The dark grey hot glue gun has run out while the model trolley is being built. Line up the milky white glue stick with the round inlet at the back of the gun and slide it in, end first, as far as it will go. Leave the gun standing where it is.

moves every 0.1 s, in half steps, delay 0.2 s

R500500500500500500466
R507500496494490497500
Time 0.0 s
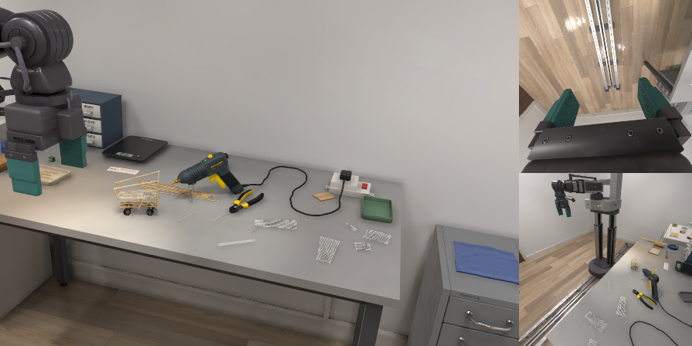C523 R433580413500600500525500597094e408531417

R517498489483476491500
R528496486472460487500
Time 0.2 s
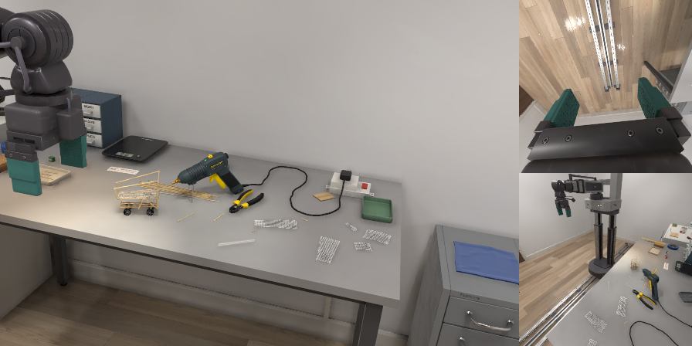C523 R433580413500600500525500597094e408531417

R536490486464446484500
R540486490460438485500
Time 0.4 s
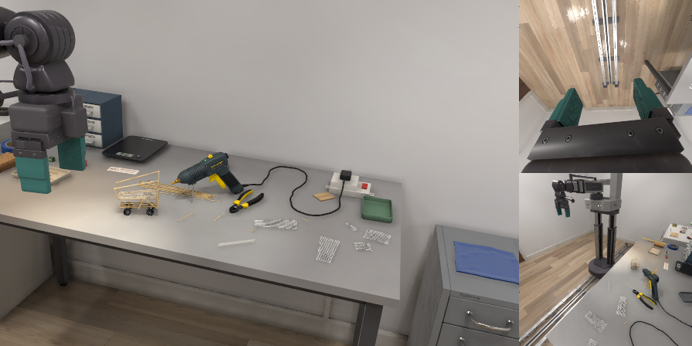C523 R435579411504600493514507599077e408531418

R538480497458434490500
R535478503458432495500
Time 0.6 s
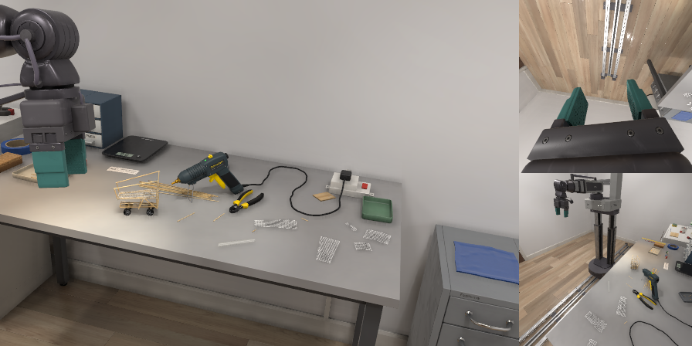C523 R439578410512597481495520598060e408531421

R532476511458432498500
R530476518459432502500
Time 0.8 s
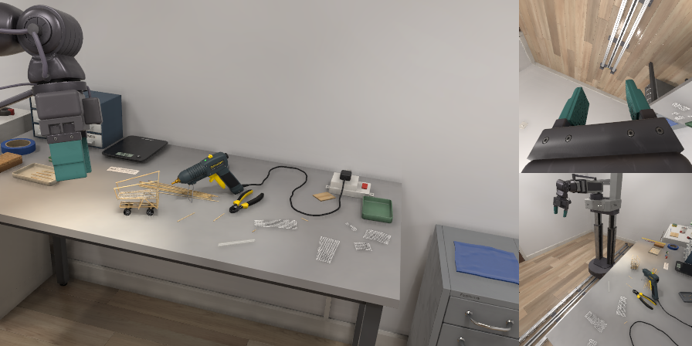C523 R443576410521593471473534590060e408531425

R526476525460434507500
R523478531460434510500
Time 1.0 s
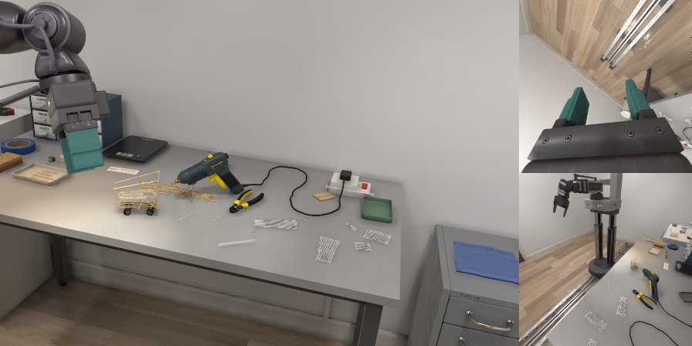C523 R446574411529588463452547574060e407531429

R520478536460434512500
R515480540460436515500
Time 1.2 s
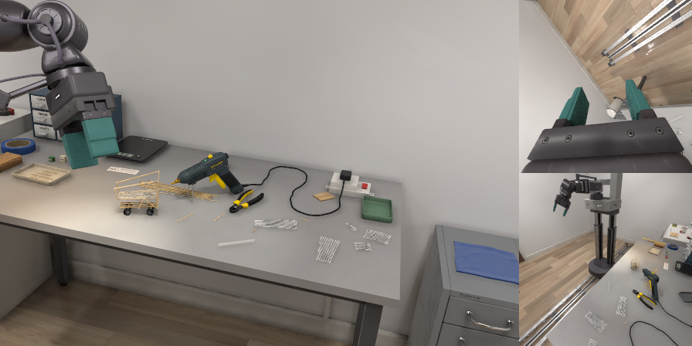C523 R449572414536584459435554553060e407531433

R512484546461436517500
R509486551462436521500
